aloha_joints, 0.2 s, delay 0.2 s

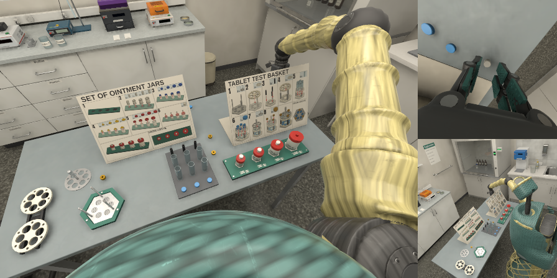R joints 108 40 16 52 -36 -66 -22, 834 -688 939, -15 -2 -99, 14 -99 0, 34. Torso joints 759. Base. Head -20 51. Camera 122 -27 1601, 59 -21 -78, -34 -94 0
[1.882, 0.698, 0.280, 0.904, -0.629, -1.152, -0.389, 0.30, 0.759, 0.000, 0.000, 0.000, -0.343, 0.895]

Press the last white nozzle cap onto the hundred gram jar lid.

[1.877, 0.698, 0.279, 0.906, -0.629, -1.140, -0.388, 0.30, 0.759, 0.000, 0.000, 0.000, -0.343, 0.895]
